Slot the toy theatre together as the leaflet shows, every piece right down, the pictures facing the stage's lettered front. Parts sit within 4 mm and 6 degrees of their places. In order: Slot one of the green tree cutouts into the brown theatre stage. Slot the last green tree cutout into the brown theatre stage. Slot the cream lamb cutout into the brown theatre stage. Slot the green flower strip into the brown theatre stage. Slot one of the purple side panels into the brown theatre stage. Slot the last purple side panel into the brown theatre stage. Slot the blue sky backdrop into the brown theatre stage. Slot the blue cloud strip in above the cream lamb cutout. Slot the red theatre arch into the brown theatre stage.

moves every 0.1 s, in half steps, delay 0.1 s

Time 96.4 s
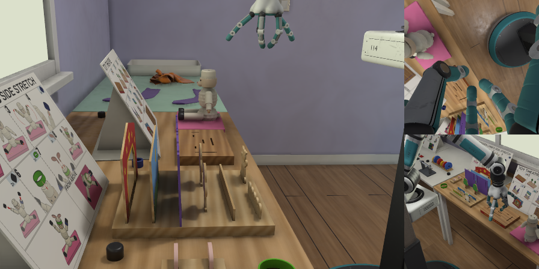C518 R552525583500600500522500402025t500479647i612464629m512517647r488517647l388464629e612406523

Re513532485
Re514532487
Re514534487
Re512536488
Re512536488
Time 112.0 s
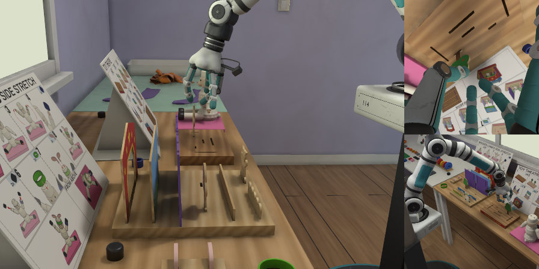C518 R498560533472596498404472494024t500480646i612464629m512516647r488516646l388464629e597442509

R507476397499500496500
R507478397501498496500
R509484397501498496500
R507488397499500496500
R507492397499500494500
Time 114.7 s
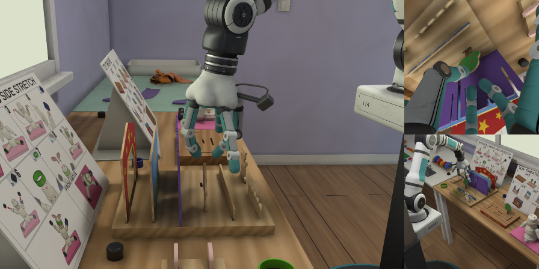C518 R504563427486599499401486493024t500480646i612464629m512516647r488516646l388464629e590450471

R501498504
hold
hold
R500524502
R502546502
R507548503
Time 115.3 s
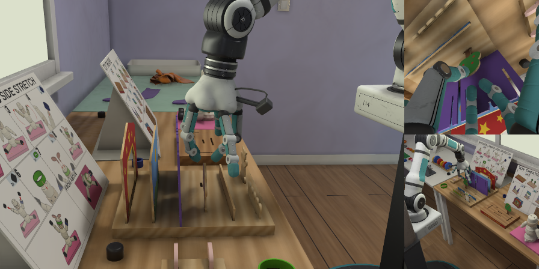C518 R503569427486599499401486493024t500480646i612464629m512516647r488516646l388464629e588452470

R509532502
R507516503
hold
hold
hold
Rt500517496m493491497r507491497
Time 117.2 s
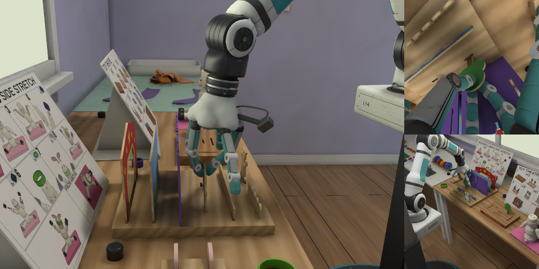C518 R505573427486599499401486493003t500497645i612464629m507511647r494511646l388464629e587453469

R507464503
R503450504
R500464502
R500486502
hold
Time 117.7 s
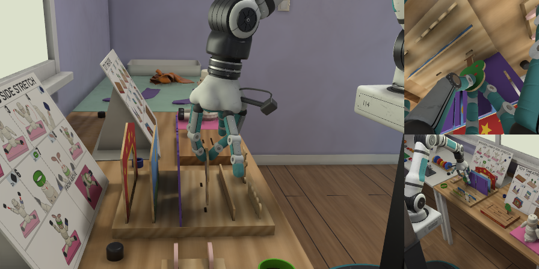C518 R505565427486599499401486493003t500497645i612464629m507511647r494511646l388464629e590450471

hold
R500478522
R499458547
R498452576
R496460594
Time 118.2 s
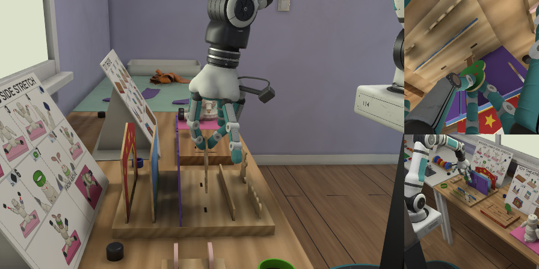C518 R505559436486599499401486493003t500497645i612464629m507511647r494511646l388464629e594446476

R493468605
R494476607
R494484609500500502500
R494492609
R494496609
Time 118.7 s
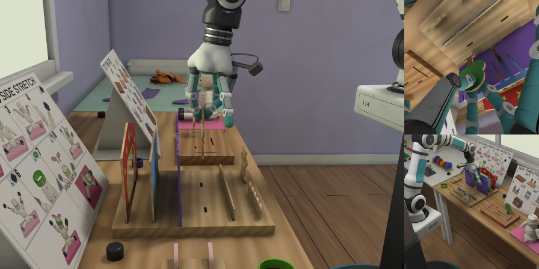C518 R503553465485599498401485493003t500497645i612464629m507511647r494511646l388464629e598441488

R493498611500500500500
R493502611
R494508609
R494514607500500502500
R493518605
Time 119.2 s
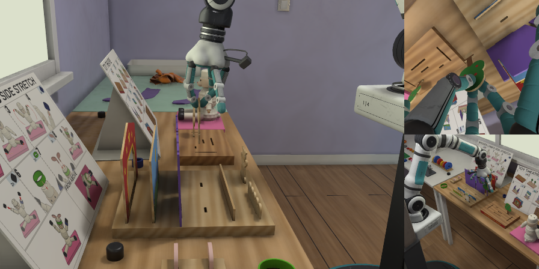C518 R500555495485599498401485493003t500497645i612464629m507511647r494511646l388464629e598441497

R496522594500502502500
R495526582
R497526568
R498526553
R498524535
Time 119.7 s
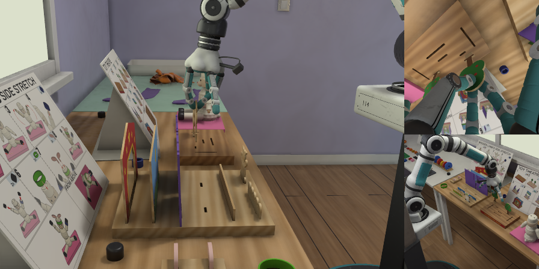C518 R499562516484599497402484494003t500497645i612464629m507511647r494511646l388464629e593444504

R499522518
R501512508
hold
hold
hold
hold
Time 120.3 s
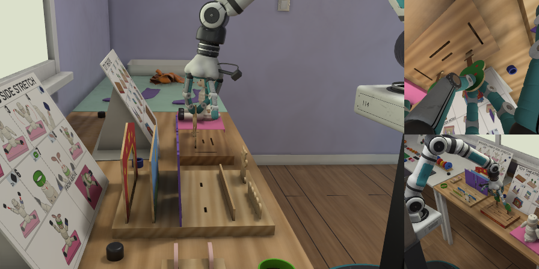C518 R499566518484599498402484494003t500497645i612464629m507511647r494511646l388464629e591445506

hold
R502498498
hold
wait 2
R502502500
R504508499500498502500
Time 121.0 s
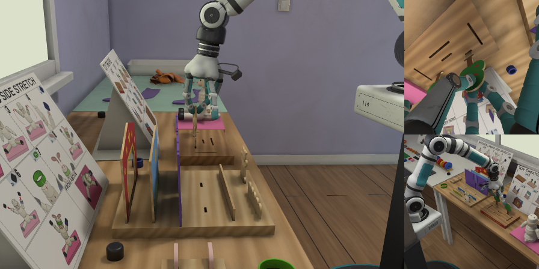C518 R499566518484599498402484494003t500497645i612464629m507511647r494511646l388464629e591445505

R504510501
R502508502
R502508500
R502508500
hold
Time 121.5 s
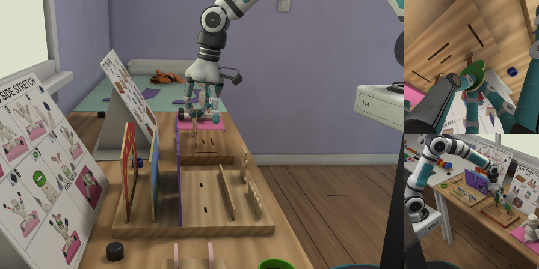C518 R499569518483599498402483493003t500497645i612464629m507511647r494511646l388464629e590446506

R500500502
hold
hold
R502508500
R502516500
R502516500
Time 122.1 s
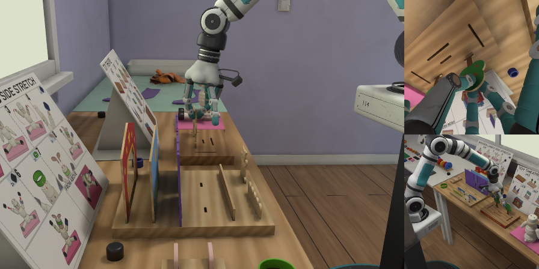C518 R499571518483599498402483493003t500497645i612464629m507511647r494511646l388464629e589447506

R502510502
hold
hold
hold
Rt500505495m502503499r498502499
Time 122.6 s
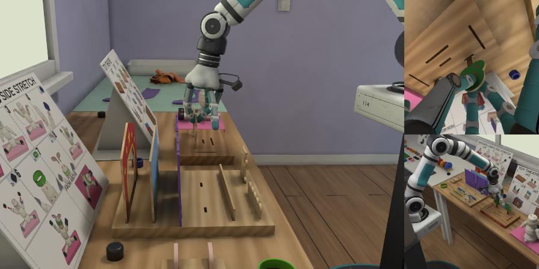C518 R499572518483599498402483493003t500497645i612464629m507512647r494511646l388464629e588447506

Rt500489500m505506500r495506500
Rm505506500r495506500
Rt500489500m506506500r494506500
Rt500488501m503503500r497503500
Rt500492502m501500500r499500500
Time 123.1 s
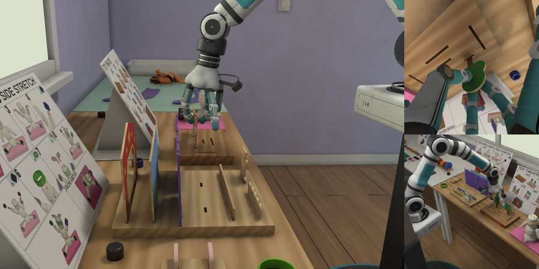C518 R499573518483599498402483493024t500485644i612464629m512519646r488519646l388464629e588447506

Rm499498501
Rt500499502r500498501
Rm499498500
Rr500499500
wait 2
R502468498
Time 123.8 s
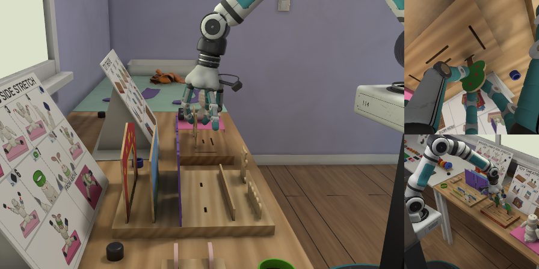C518 R499573518483599498402483493024t500480647i612464629m512517647r488517647l388464629e588447506

R506440491
R522432465
R537440436500500498500
R546452418
R550468409500500498500
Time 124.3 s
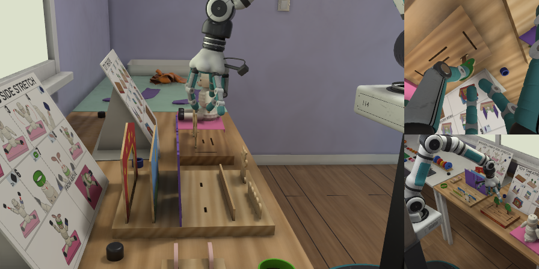C518 R504558508483599498402483493024t500480647i612464629m512517647r488517646l388464629e601440500

R551484407500500498500
R551498407
R551510407499500496500
R550520407
R548532411500500498500
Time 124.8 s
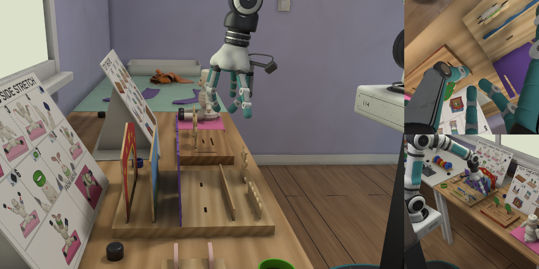C518 R518557482485599499401485493024t500480647i612464629m512517647r488517646l388464629e610436493

R546540418
R535546438
R521546461
R511528484
R506508497
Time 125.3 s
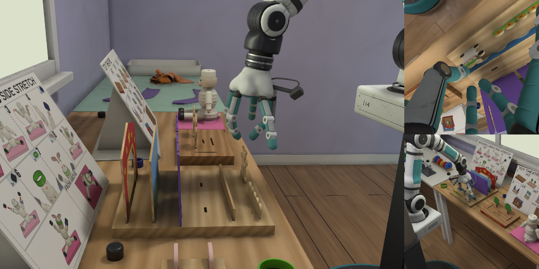C518 R527569465486599499401486493024t500480647i612464629m512516647r488517646l388464629e607438488

hold
hold
hold
R500498502500500498500
R500512502
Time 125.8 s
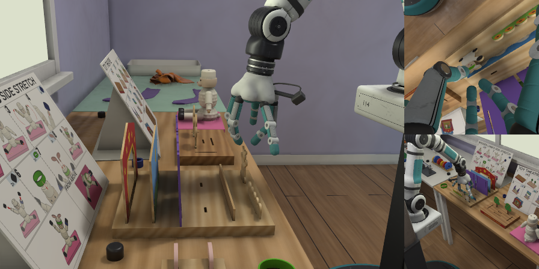C518 R527569465486599499401486493024t500480647i612464629m512516647r488517646l388464629e607438488

R501536504
R503546504
R505540503
R506524501
R504508501
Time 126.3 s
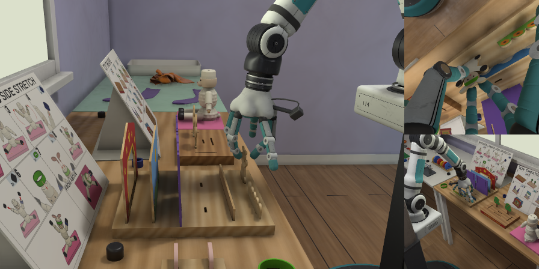C518 R527579465487599499401487493024t500480647i612464629m512516647r488517646l388464629e600441486

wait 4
R501498504
hold
hold
hold
Rt500517496m493490497r506491498
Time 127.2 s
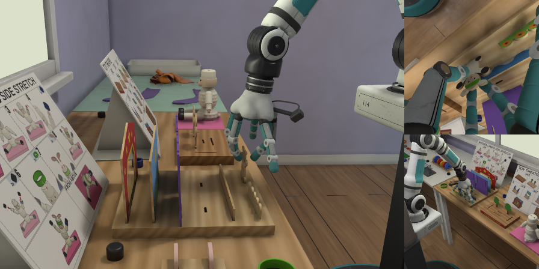C518 R527579465487599499401487493024t500480647i612464629m512516647r488517646l388464629e600441486

hold
Rt500518494m493490496r507491497
Rt500512495m493489494r508490495
Rt500517490m492488492r508489493
Rt500521487
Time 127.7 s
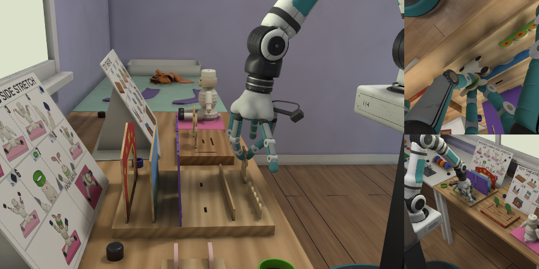C518 R527579465487599499401487493003t500495645i612464629m506510646r493510646l388464629e600440486

Rt500522485
hold
Rm493486492r507487492
Rt500519486m493486491
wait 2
R503494504
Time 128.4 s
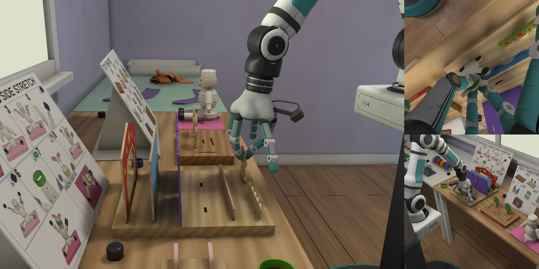C518 R527579465487599499401487493003t500497644i612464629m506511646r493511647l388464629e600441486

R505484503
R504464501
R502452502
R500466502
R500488502
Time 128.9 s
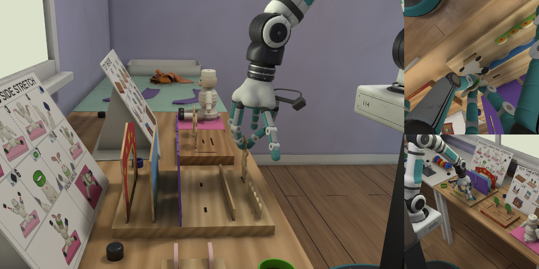C518 R528571465486599499401486493003t500497644i612464629m506511646r493511647l388464629e606438488

R500498502
hold
R501494504
R497476517
R490458534
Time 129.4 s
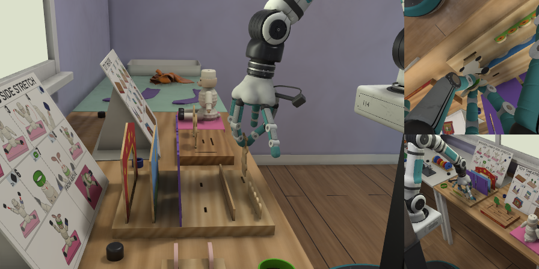C518 R527569466487599499401487493003t500497644i612464629m506511646r493511647l388464629e607437489

R483452558
R474456578
R470466591
R469476595500500502500
R467488596
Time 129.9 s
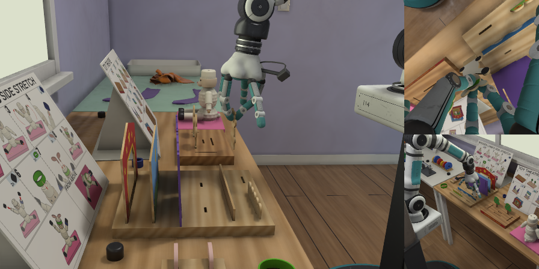C518 R520559487486599498401486493003t500497644i612464629m506511646r493511647l388464629e610436495

R468496598
R468500598
R469502595502502502500
R469510593
R470520589
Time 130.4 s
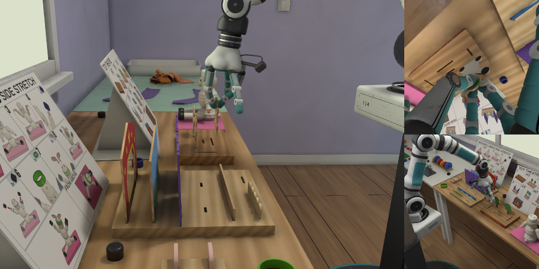C518 R511560513485599498401485494003t500497644i612464629m506511646r493511647l388464629e602439503

R475526580
R478528567
R483528552
R489528539
R493526526
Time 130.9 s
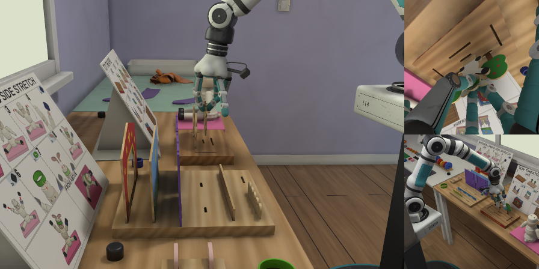C518 R505568530486599499401486494003t500497644i612464629m506511646r493511647l388464629e593445510

R496522513
R501512506
R502502502
hold
hold
hold
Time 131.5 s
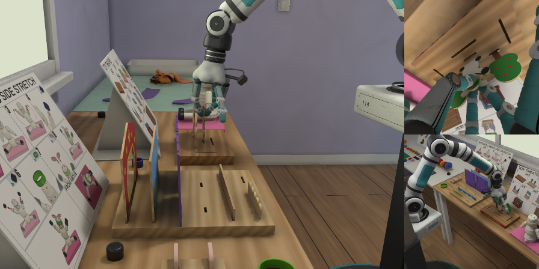C518 R504571532485599499401485494003t500497644i612464629m506511646r493511647l388464629e591446511

hold
R502498500
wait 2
R502504500498502502500
R502508500
R502510500
R500510500
R500510500
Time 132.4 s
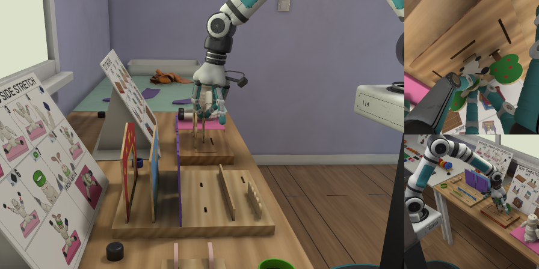C518 R504573531484599499401484495003t500497644i612464629m506511646r493511647l388464629e590447511

R502508500
R502504500
hold
hold
R502506500
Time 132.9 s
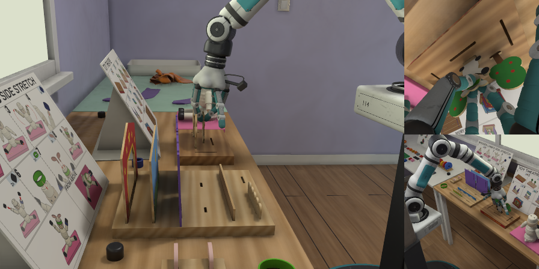C518 R504575531484599499401484495003t500497644i612464629m506511646r493511647l388464629e589447511

R502514500
R502516500
R502510502
hold
hold
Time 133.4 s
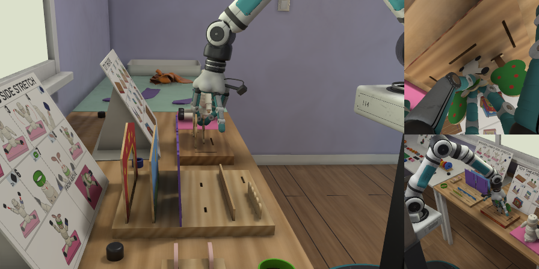C518 R504578531484599499401484495003t500497644i612464629m506511646r493512647l388464629e588448512

hold
Rt500505495m502502499r498502499
Rt500489500m505506500r495506500
Rm505506500r495506500
Rt500489500m505506500r494506500
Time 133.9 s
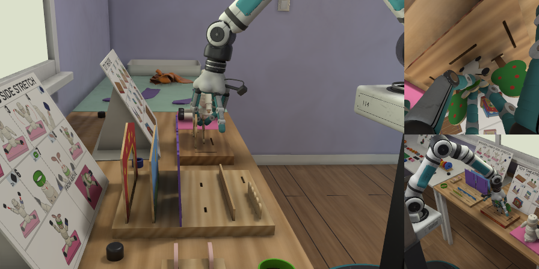C518 R504578531484599499401484495015t500491644i612464629m509515646r490516646l388464629e587448512

R500498500t500488501m503503500r497503500
Rt500492502m501500500r499500500
Rt500495503m500498501
Rr501498501
hold
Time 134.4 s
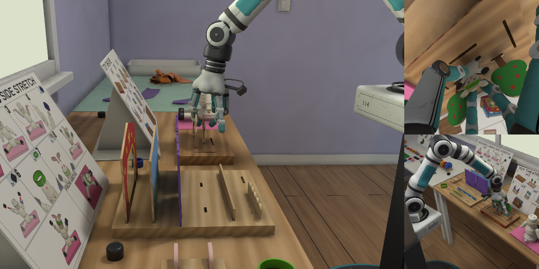C518 R504578531484599499401484495026t500480646i612464629m512517647r488518646l388464629e587449512

hold
Rr500499500
hold
R502494500
R502470500
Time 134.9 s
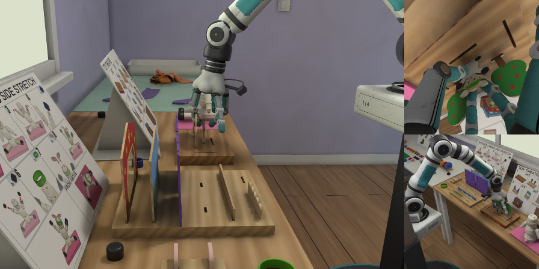C518 R504578531484599499401484495024t500480647i612464629m512516647r488517647l388464629e588448512

R505446493
R514434467
R523438439500498502500
R529452417499498504500
R531468409499500506500
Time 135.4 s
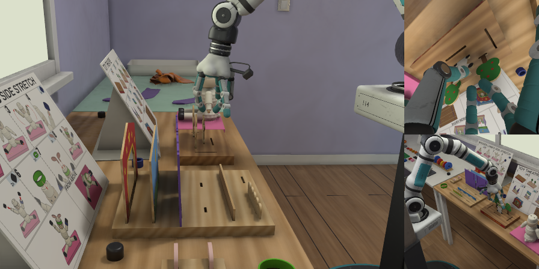C518 R508563519482598498402482494024t500480647i612464629m512516647r488517647l388464629e599441505

R531482405499500506500
R530492403499500506500
R530502401497500507500
R528506401498498509500
R528508403500498508500
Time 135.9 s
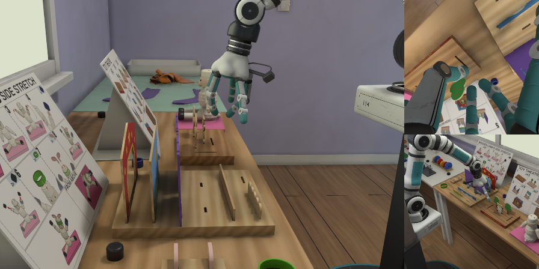C518 R516562493476597498403476494024t500480647i612464629m512516647r488517647l388464629e609436497

R528510403499500506500
R528510403497500507500
R528510403497498507500
R530512403497498507500
R528516403498500509500
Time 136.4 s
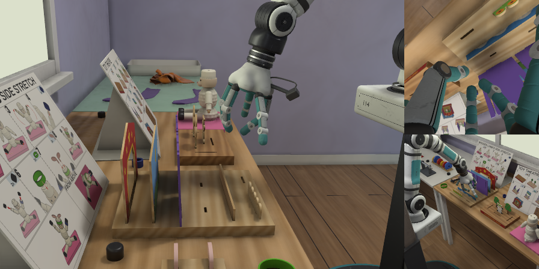C518 R523565465469595498405469493024t500480647i612464629m512516647r488517647l388464629e613435490

R529522405500500508500
R527530407499498506500
R526536410497498507500
R525542416497500505500
R519544437
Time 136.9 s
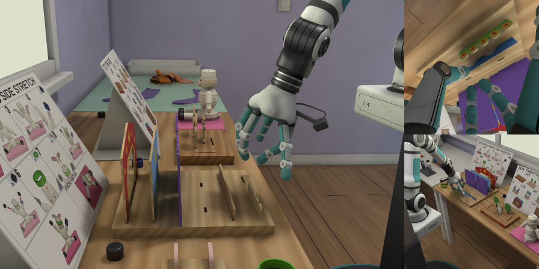C518 R530574440463593498407463493024t500480647i612464629m512516647r488517647l388464629e608439478

R513542461498500502500
R507526482
hold
hold
hold
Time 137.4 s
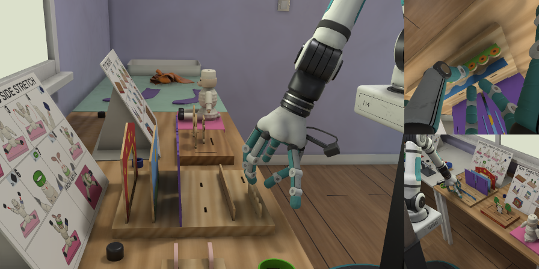C518 R531580434462593497408462493024t500480647i612464629m512516647r488517647l388464629e605441473

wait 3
R501498504
hold
hold
R500498502
hold
Rt500512500m505507499r495507499
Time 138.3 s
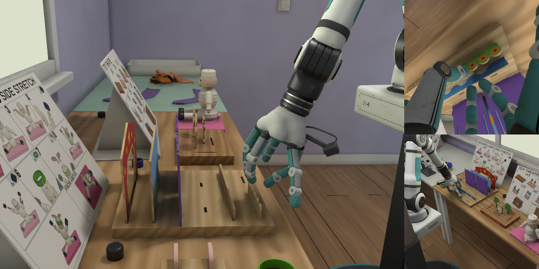C518 R531580435463593497408462493024t500480647i612464629m512516647r488517647l388464629e605441473

hold
Rm506507500r495507500
hold
hold
hold
Rm500501500r499501500
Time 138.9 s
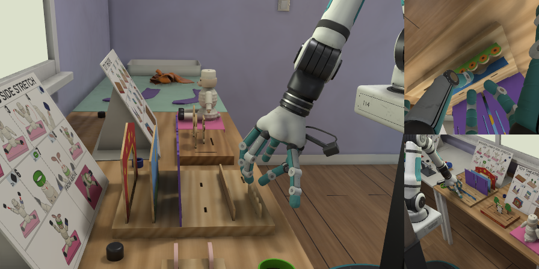C518 R531580435463593497408462493030t500492647i612464629m518524646r482524647l388464629e605441473

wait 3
R502522502
R502546502
R500548502
R498532502
R498516502
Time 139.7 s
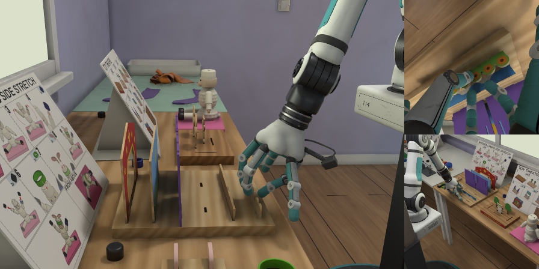C518 R531589435463593497408463493030t500492647i612464629m518525646r482525647l388464629e599446469

hold
hold
hold
Rt500511493m495493501r505494501
hold
Rr505494501
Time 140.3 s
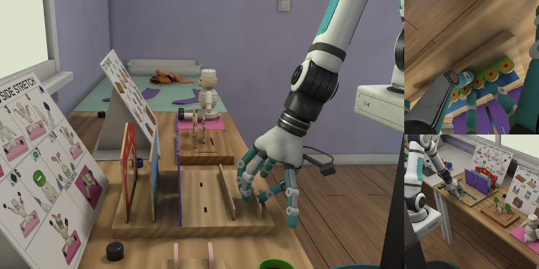C518 R531590435463593497408462493023t500497644i612464629m516522647r483523648l388464629e598446469

Rm495492499r506492499
Rt500503497m494491498r506491498
Rt500502498m494491498r507490497
Rt500501499m494491497r507490496
Rm493489496r507489495
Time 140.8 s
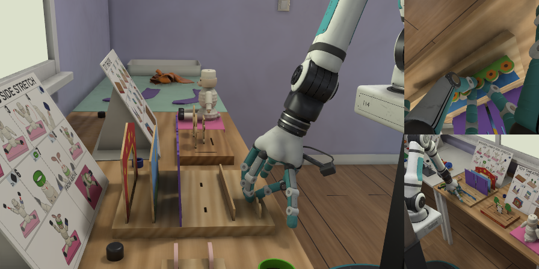C518 R531590435463593497408462493008t500500641i612464629m510515648r490515648l388464629e598446469

Rt500502500m494490496
Rt500504500m496491496r504491496
Rt500506499r503491496
hold
hold
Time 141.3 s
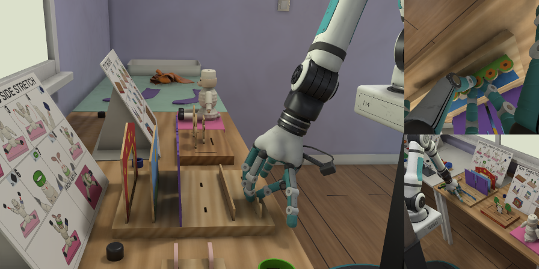C518 R531590435462593497408462493006t500500643i612464629m509514649r491514648l388464629e599446469

R502494502
R500486502
R500466502
R501452504
R502464502
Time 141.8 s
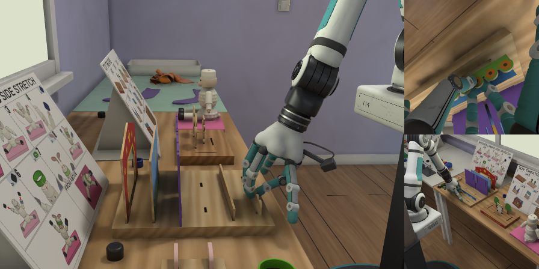C518 R531585435462593497408462493007t500500644i612464629m509514649r491514649l388464629e603443472

R500486502
hold
hold
R498480523
R495460548
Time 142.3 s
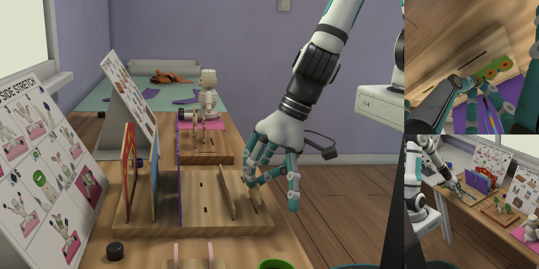C518 R531582435463593497408462493006t500500644i612464629m509514649r491514649l388464629e604441474

R489456573498500500500
R487464592496500499500
R483470601
R481476605498500500500
R483482605498500500500
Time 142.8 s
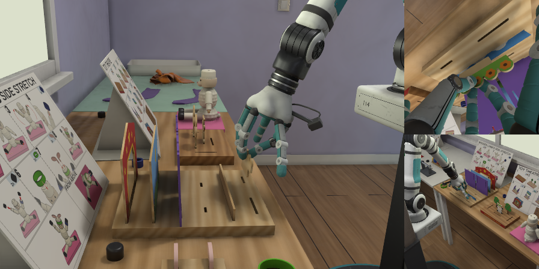C518 R527572457463593495407463494006t500500644i612464629m509514649r491514649l388464629e611436487

R484486607498500500500
R484492607498498498500
R482496607496498499500
R480498608
R482500609498500500500
